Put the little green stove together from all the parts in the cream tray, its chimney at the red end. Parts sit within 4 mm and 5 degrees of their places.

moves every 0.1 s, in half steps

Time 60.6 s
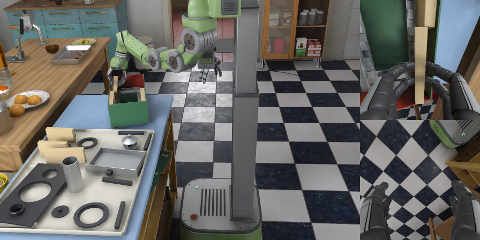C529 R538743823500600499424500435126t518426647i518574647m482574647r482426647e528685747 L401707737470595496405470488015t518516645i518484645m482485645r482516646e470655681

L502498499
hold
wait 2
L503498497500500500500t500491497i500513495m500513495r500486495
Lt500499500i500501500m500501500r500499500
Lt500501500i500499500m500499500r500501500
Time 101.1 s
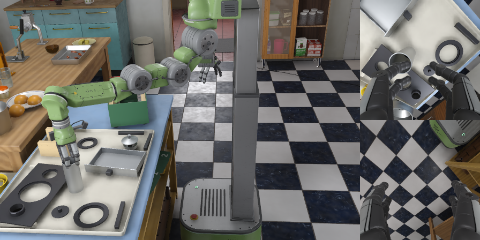C529 R538743823500600500424500435126t518426647i518574647m482574647r482426647e528682747 L389697540500600501551501414038t518527647i518473646m482473647r482527646e453638583

L503498505
hold
L501498502
hold
hold
B499501497
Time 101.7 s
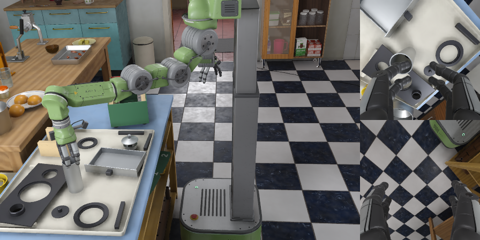C529 R538743823500600500424500435126t518426647i518574647m482574647r482426647e528682747 L389697541500600501551501414038t518527647i518473646m482473647r482527646e453639584

B498503489
B495505476
B492508463
B489510451
B488513441
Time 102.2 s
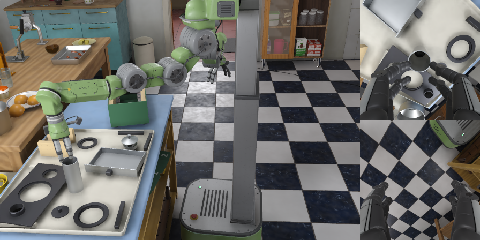C529 R555743819500600500418500442126t518426647i518574647m482574647r482426647e538682745 L380697553500600501542501409038t518527647i518473646m482473647r482527646e448639589

B486515433
B485517426
B484517422
B484518419
B484518419
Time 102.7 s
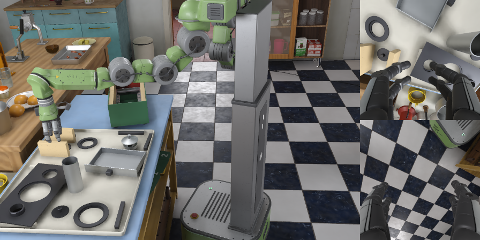C529 R599743801500600500406500466126t518426647i518574647m482574647r482426647e563682733 L360697589500600501517501401038t518527647i518473646m482473647r482527646e435639607

B484518420
B485517425
B486515432
B488513440
B490511450
